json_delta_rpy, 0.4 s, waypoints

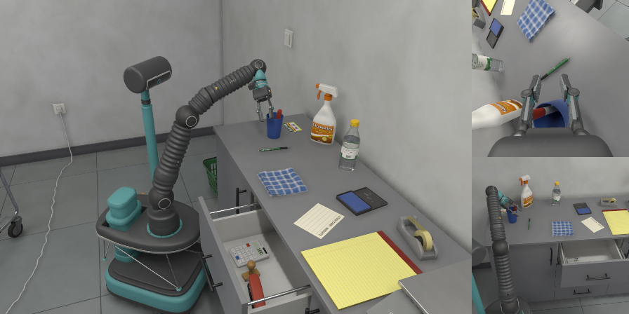R 499 226 992, 37 -59 -72, -90 -2 -44, 35. Camera 858 -1201 1675, -28 81 -52, 94 33 0

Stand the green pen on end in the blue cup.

{"arm": {"position": {"x": 6.3, "y": -41.5, "z": -36.0}, "rotation": {"roll": 17.4, "pitch": 4.8, "yaw": -18.9}}}
